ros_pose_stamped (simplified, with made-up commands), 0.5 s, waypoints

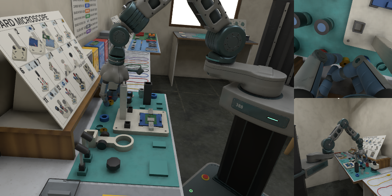R 446 -413 843, 4 -13 -99, 97 24 1, 22, tips 0 -14 157, -17 0 129, 0 26 162, -27 0 158. Base. Camera 868 204 1215, -64 -63 -43, -72 69 7
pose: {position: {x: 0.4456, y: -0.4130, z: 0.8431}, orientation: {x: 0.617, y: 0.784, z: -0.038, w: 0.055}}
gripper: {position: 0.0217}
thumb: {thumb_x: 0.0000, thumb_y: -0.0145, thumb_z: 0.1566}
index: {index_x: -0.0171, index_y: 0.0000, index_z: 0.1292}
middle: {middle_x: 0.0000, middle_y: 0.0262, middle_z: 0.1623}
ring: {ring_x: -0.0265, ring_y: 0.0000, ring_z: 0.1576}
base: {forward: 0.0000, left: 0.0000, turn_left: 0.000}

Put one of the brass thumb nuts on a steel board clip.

pose: {position: {x: 0.4161, y: -0.3835, z: 0.9381}, orientation: {x: 0.617, y: 0.783, z: -0.022, w: 0.072}}
gripper: {position: 0.0068}
thumb: {thumb_x: 0.0000, thumb_y: -0.0121, thumb_z: 0.1556}
index: {index_x: -0.0173, index_y: 0.0000, index_z: 0.1289}
middle: {middle_x: 0.0000, middle_y: 0.0216, middle_z: 0.1609}
